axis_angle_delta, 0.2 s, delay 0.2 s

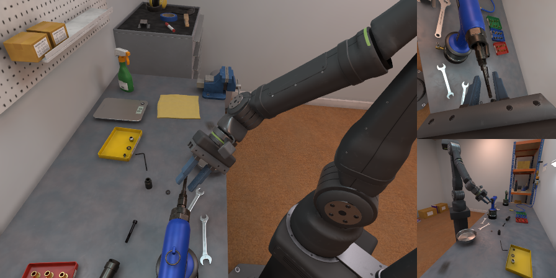R 296 241 230, 7 73 -68, 55 54 64, 28. Camera 17 471 697, 52 -54 -66, -68 -73 7

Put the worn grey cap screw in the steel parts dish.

position: 0.0 0.0 0.0; rotation: -0.83 0.56 0.01 0.4; gripper: 0.0
